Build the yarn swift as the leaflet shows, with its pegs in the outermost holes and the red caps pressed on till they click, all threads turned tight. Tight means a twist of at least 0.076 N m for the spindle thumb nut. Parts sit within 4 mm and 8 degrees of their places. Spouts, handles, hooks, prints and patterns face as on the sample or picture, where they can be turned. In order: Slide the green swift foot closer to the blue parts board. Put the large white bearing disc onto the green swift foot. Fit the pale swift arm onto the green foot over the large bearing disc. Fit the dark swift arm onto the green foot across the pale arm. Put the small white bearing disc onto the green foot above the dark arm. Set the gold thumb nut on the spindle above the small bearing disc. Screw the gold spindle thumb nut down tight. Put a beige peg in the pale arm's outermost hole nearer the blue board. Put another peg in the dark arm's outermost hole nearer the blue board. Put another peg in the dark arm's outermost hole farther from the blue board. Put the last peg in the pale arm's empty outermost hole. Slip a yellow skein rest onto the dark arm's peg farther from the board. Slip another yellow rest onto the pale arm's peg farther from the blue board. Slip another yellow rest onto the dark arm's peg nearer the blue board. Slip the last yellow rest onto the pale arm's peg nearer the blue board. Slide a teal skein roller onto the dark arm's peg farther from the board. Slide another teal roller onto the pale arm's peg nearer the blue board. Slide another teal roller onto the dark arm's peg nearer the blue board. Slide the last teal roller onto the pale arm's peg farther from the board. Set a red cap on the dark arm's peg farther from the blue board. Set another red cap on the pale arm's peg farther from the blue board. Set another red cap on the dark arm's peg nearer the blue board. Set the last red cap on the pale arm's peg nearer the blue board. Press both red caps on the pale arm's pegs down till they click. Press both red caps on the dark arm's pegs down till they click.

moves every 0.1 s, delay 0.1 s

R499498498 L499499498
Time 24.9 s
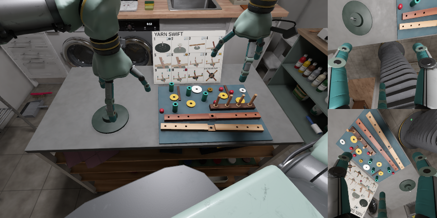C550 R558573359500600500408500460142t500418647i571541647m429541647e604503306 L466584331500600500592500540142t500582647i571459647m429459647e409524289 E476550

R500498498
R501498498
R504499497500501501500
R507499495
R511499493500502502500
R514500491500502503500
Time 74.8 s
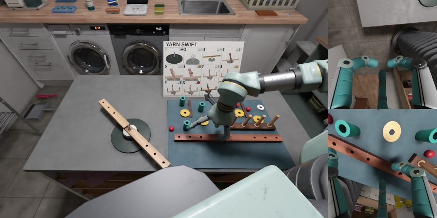C550 R552639335499600500600501495097t500395633i528516647m472516646e613553317 L389583279500600500590500543022t500519633i517490633m484490633e358530216 E476550

R513509497
R506505498
hold
hold
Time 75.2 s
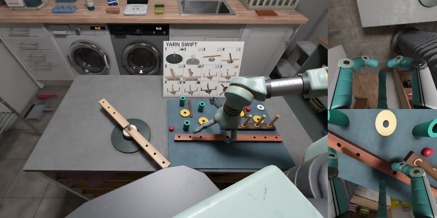C550 R557642334500600499600500499097t500395633i528516647m472516646e617555312 L389584279500600500590500543022t500519633i517490633m484490633e358530216 E476550

hold
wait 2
R499499499
R498498499
hold
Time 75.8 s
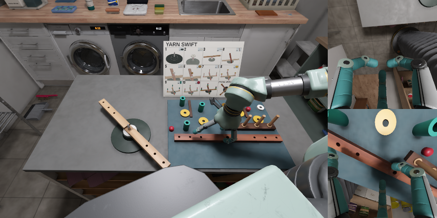C550 R557642334500600499600500499097t500395633i528516647m472516646e617555312 L389583279500600500590500543022t500519633i517490633m484490633e358530216 E476550

hold
hold
R500499499
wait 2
R500504500
R500510500
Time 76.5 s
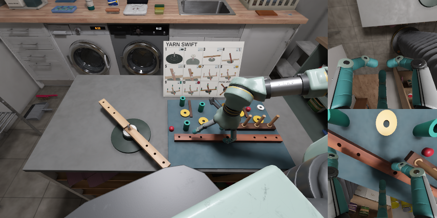C550 R556642334500600499600500499097t500395633i528516647m472516646e617555313 L389583279500600500590500543022t500519633i517490633m484490633e358530216 E476550

R500516500
R499519500
R499518499
R500515499
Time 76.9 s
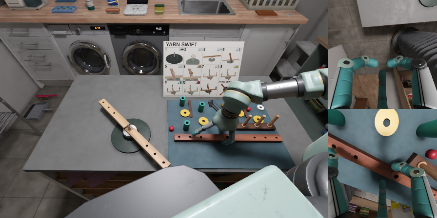C550 R556647334500600499600500499097t500395633i528516647m472516646e616556314 L389583279500600500590500543022t500519633i517490633m484490633e358530216 E476550

hold
hold
hold
hold
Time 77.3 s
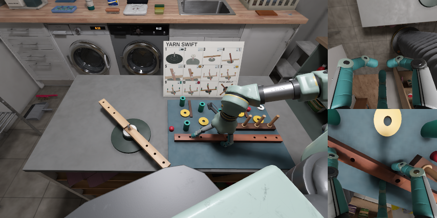C550 R556650334500600499600500499097t500395633i528516647m472516646e615557315 L389583279500600500590500543022t500519633i517490633m484490633e358530216 E476550

R500499499
hold
Ri492495500m508495500
Ri489494500m510494501
Ri487493498m512493499
Ri486492497m513492497
Ri485492495m515492495
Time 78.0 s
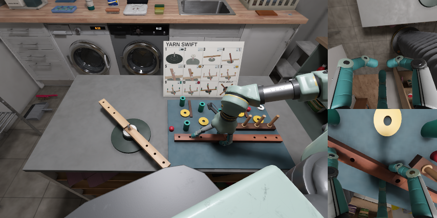C550 R556650334500600499600500499088t500395633i522512648m478512648e615557315 L389583279500600500590500543022t500519633i517490633m484490633e358530216 E476550

Ri485495496m515494496
Rm515497496
Ri486498496
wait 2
R500495499
R500490499
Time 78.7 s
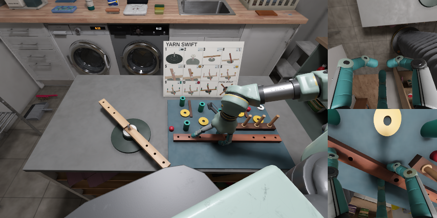C550 R556650334500600499600500499085t500395633i521508648m479509648e615557315 L389583279500600500590500543022t500519633i517490633m484490633e358530216 E476550

R500483499
R500477499
R500477499
R500479499
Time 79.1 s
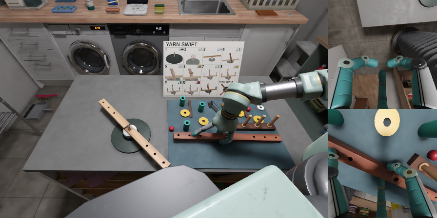C550 R556646334500600499600500499085t500394633i521508649m479508649e616556313 L389583279500600500590500543022t500519633i517490633m484490633e358530216 E476550

R500486499
hold
hold
hold
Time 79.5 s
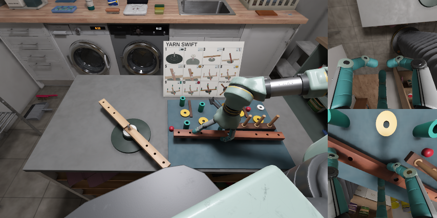C550 R556642334500600499600500499085t500394633i521508649m479508649e617555312 L389583279500600500590500543022t500519633i517490633m484490633e358530216 E476550

hold
R500492499e499495502
R499484499
R495470499500499500500
R488459499500498500500
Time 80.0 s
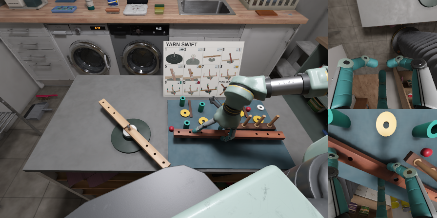C550 R556641334500600499600500499085t500394633i521508649m479508649e617554312 L389584279500600500590500543022t500519633i517490633m484490633e358530216 E476550

R473452499500494500500
R457451499500490500500
R442459499500487499500
R432469499500485499500e444480552
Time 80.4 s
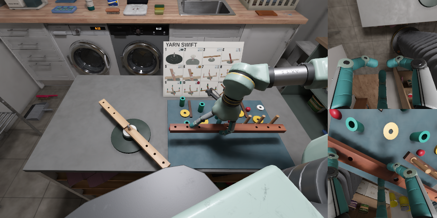C550 R548627335499600500600501505085t500394633i521508649m479508649e612549318 L389584279500600500590500543022t500519633i517490633m484490633e358531216 E476550

R426481498500484499500e431482555
R423489498500483500500e425486552
R422495498500483500500e422491547
R422498498500483501500e421495540
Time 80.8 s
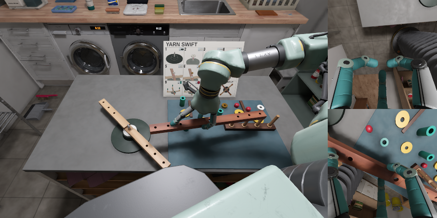C550 R529621335501600500598499519085t500394633i521508649m479508649e597545330 L389584279500600500590500543022t500519633i517490633m484490633e358530216 E476550

R423501498500483501500e420498534
R423501498500483501500e418499527
R422500498500482500500
R422501498500482500500
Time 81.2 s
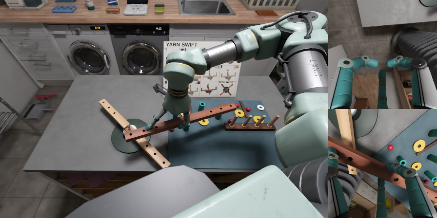C550 R506621334500600499593500537085t500394633i521508649m479508649e574544341 L390584278500600500590500543022t500519633i517490633m484490633e358531215 E476550

R422500498500482500500
R422500498500483501500
R424500498501483501500
R426501498500484501500
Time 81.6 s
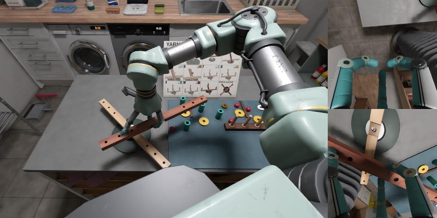C550 R483622334501600499585500553085t500394633i521508649m479508649e549543345 L390584278500600500590500543022t500519633i517490633m484490633e359530215 E476550

R433503498501485501500
R443506498500487501500
R460508498501490501500
R475509499
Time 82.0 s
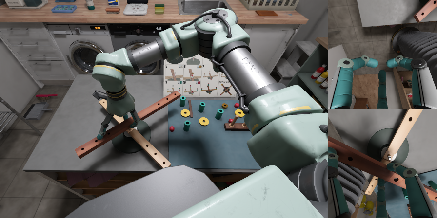C550 R461623334501600499575500566085t500394633i521508649m479508649e528545344 L390584278500600500590500543022t500519633i517490633m484490633e359530215 E476550

R489507499
hold
hold
hold
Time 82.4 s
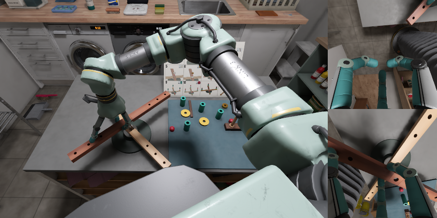C550 R455626334500600499571500570085t500394633i521508649m479508649e522547342 L390584278500600500590500543022t500519633i517490633m484490633e359530215 E476550

hold
hold
hold
R502498500
hold
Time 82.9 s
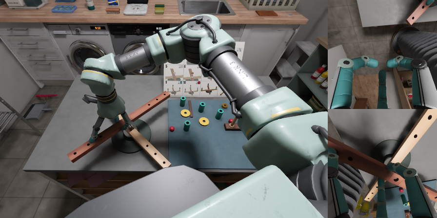C550 R455626334500600500571500570085t500394633i521508649m479508649e522547342 L390584278500600500590500543022t500519633i517490633m484490633e359530215 E476550

R503498500
hold
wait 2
R501505499501500499500
R501513498
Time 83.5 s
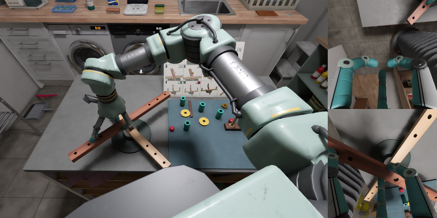C550 R455626334500600500571500570085t500394633i521508649m479508649e522547342 L390584278500600500590500543022t500519633i517490633m484490633e359530215 E476550

R501520498501499498500
R501523498
R501522498501500499500
R502520499
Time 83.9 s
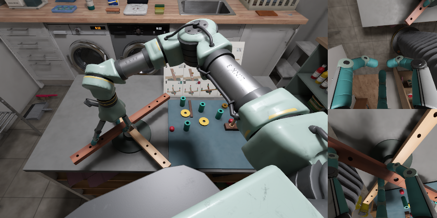C550 R455631334501600500571499570085t500394633i521508649m479508649e521550342 L390584278500600500590500543022t500519633i517490633m484490633e359530215 E476550

R501519499
R502518499501500500500
R501517499
R502515499
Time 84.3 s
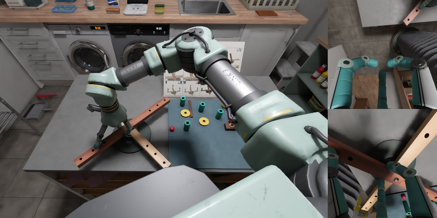C550 R455638334501600501571498570085t500394633i521508648m478508649e519554342 L390584278500600500590500543022t500519633i517490633m484490633e359530215 E476550

R502513499
hold
hold
hold
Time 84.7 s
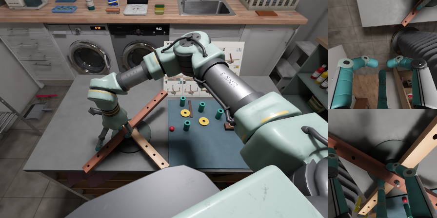C550 R455641334502600502571498570084t500395633i521507649m479508648e519556342 L390584279500600500590500543022t500519633i517490633m484490633e359530216 E476550

hold
R502491499
R502481499499500501500
R502470500
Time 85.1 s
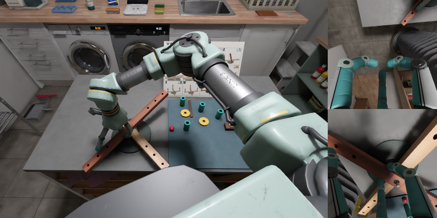C550 R455641334502600501571498570085t500395633i521507649m479508648e519556341 L390584279500600500590500543022t500519633i517490633m484490633e359530216 E476550

R501464500
R502462500499500501500
R502464499
R502472500t500498499
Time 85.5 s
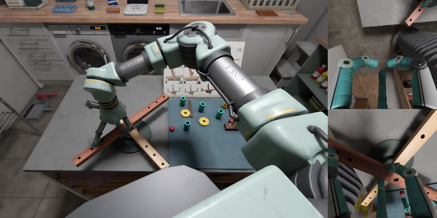C550 R455631334501600500571499570085t500394633i521507649m479508649e521550342 L390584278500600500590500543022t500519633i517490633m484490633e359530215 E476550

hold
Rt500499500
Rt500502501
Rt500503502
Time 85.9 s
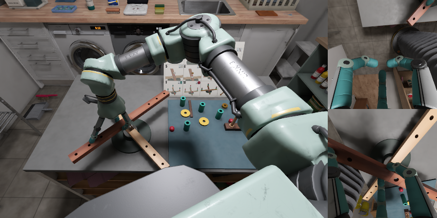C550 R455626334501600500571500570086t500393632i521508649m479508649e522546342 L390584278500600500590500543022t500519633i517490633m484490633e359530215 E476550

hold
R501499499
R501505499500501500500
R500512499501502500500
R500520499501504499500
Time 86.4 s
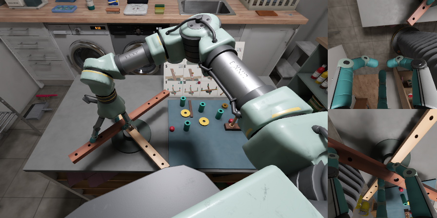C550 R455627334501600500572500570084t500395634i521508649m479508649e521547342 L390584278500600500590500543022t500519633i517490633m484490633e359530215 E476550

R500523499501505499500
R501523499
R501520499
R501519499
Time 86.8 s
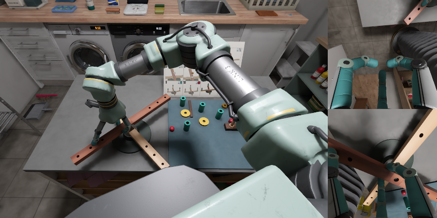C550 R454633334501600500574499567084t500395634i521508649m479508649e520551342 L390584278500600500590500543022t500519633i517490633m484490633e359530215 E476550

R501519499
R501518500
R502516499
R502510499
